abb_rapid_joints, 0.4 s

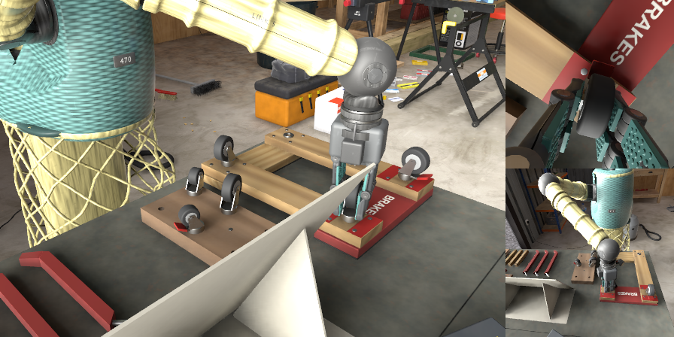R joints 113 16 52 78 -60 -66 -61, 871 -23 77, 0 0 -100, 95 32 0, 24. Torso joints 540. Base. Camera 1219 -650 509, -60 65 -47, 74 68 0
MoveAbsJ [112.6,15.8,52.0,77.9,-59.7,-66.5,-60.7], vmax, fine, tool0;
g_MoveTo 24.4;
Set_torso [540.5];
Set_base [0.0,0.0,0.0];

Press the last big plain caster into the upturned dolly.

MoveAbsJ [112.5,15.7,52.1,77.5,-59.2,-67.0,-61.1], vmax, fine, tool0;
g_MoveTo 34.6;
Set_base [-0.1,0.0,0.0];
